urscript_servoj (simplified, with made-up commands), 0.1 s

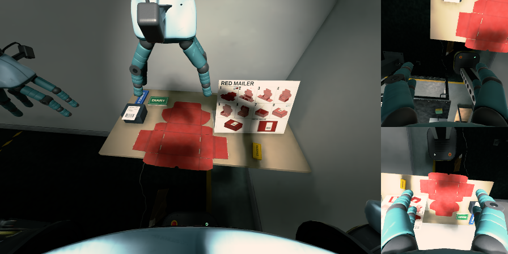R joints 141 8 -97 81 140 -99 -16, 348 36 491, 0 0 -100, 0 100 0, 112, tips 19 -66 131, 19 66 131, -19 66 131, -19 -66 131. L joints 0 114 17 105 -62 100 -69, 386 404 391, 0 0 -100, 0 -100 0, 112, tips 19 66 131, 19 -66 131, -19 -66 131, -19 66 131. Torso joints 743. Base. Head 0 52. Camera 128 2 637, 61 0 -79, 0 -100 0
right: servoj([2.4644, 0.1392, -1.6898, 1.4130, 2.4437, -1.7257, -0.2807])
right: rq_move(0)
right: set_thumb([0.019, -0.066, 0.131])
right: set_index([0.019, 0.066, 0.131])
right: set_middle([-0.019, 0.066, 0.131])
right: set_ring([-0.019, -0.066, 0.131])
left: servoj([0.0064, 1.9820, 0.3018, 1.8297, -1.0876, 1.7383, -1.2079])
left: rq_move(0)
left: set_thumb([0.019, 0.066, 0.131])
left: set_index([0.019, -0.066, 0.131])
left: set_middle([-0.019, -0.066, 0.131])
left: set_ring([-0.019, 0.066, 0.131])
set_torso([0.743])
set_base([0.000, 0.000, 0.0000])
set_head([0.0013, 0.9075])

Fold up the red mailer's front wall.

right: servoj([2.4720, 0.1328, -1.6860, 1.3927, 2.4499, -1.7408, -0.2857])
left: servoj([0.0086, 1.9939, 0.3087, 1.8219, -1.0747, 1.7456, -1.2100])
set_torso([0.724])
